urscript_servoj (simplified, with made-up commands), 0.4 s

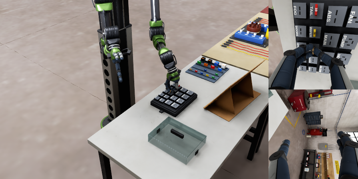R joints 31 -1 141 0 -100 -1, 504 -469 1258, 85 -49 -17, 15 -8 99, 126, tips 0 -75 146, 12 74 147, -12 74 147. L joints -36 11 83 -22 -68 -137, 495 -46 902, -11 -1 -99, 99 5 -11, 0, tips 0 9 145, 12 -9 146, -12 -8 146. Torso joints 763. Base. Camera 1425 -1189 1966, -61 54 -58, 68 73 -4
right: servoj([0.5358, -0.0178, 2.4607, 0.0069, -1.7400, -0.0090])
right: rq_move(0)
right: set_thumb([0.000, -0.075, 0.146])
right: set_index([0.012, 0.074, 0.147])
right: set_middle([-0.012, 0.074, 0.147])
left: servoj([-0.6310, 0.1963, 1.4484, -0.3888, -1.1918, -2.3932])
left: rq_move(255)
left: set_thumb([0.000, 0.009, 0.145])
left: set_index([0.012, -0.009, 0.146])
left: set_middle([-0.012, -0.008, 0.146])
set_torso([0.763])
set_base([0.000, 0.000, 0.0000])

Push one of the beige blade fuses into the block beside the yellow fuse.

right: servoj([0.5349, -0.0168, 2.4592, 0.0059, -1.7399, -0.0088])
left: servoj([-0.6301, 0.1978, 1.4168, -0.3889, -1.1619, -2.3913])
left: set_thumb([0.000, -0.002, 0.141])
left: set_index([0.012, 0.001, 0.142])
left: set_middle([-0.012, 0.003, 0.142])
set_base([0.000, 0.000, 0.0001])
